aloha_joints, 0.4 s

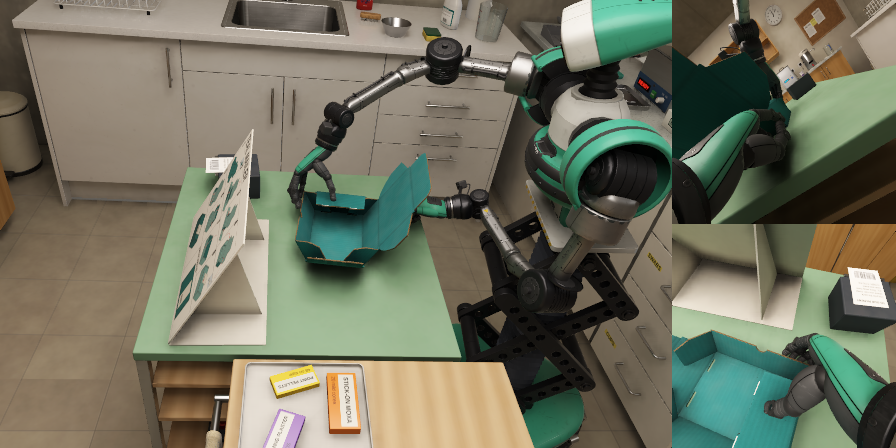R joints 97 24 -112 65 106 -44 50, 616 -40 874, -32 43 -84, 93 0 -36, 78, tips 16 1 124, 21 94 125, 4 94 125, -13 95 121, -27 96 107. L joints 14 8 -73 100 -63 -76 82, 392 -96 796, 62 0 -79, -79 -2 -62, 0, tips 33 -78 94, 29 -110 122, 5 -41 64, -10 -37 59, -22 -37 54. Torso joints 256. Base. Camera 572 1133 1683, -1 -80 -60, -99 -5 9
[0.249, 0.134, -1.268, 1.743, -1.106, -1.324, 1.428, 0.00, 0.033, -0.078, 0.094, 0.029, -0.110, 0.122, 0.005, -0.041, 0.064, -0.010, -0.037, 0.059, -0.022, -0.037, 0.054, 1.700, 0.415, -1.947, 1.141, 1.844, -0.772, 0.866, 0.81, 0.016, 0.001, 0.124, 0.021, 0.094, 0.125, 0.004, 0.094, 0.125, -0.013, 0.095, 0.121, -0.027, 0.096, 0.107, 0.256, 0.000, 0.000, 0.000]

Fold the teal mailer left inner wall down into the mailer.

[0.254, 0.113, -1.269, 1.713, -1.115, -1.331, 1.433, 0.00, 0.033, -0.078, 0.094, 0.029, -0.109, 0.121, 0.005, -0.041, 0.064, -0.010, -0.038, 0.060, -0.022, -0.037, 0.054, 1.697, 0.418, -1.949, 1.141, 1.840, -0.763, 0.864, 0.65, 0.014, 0.008, 0.125, 0.021, 0.093, 0.126, 0.004, 0.093, 0.125, -0.013, 0.095, 0.121, -0.027, 0.096, 0.107, 0.256, 0.000, 0.000, 0.000]
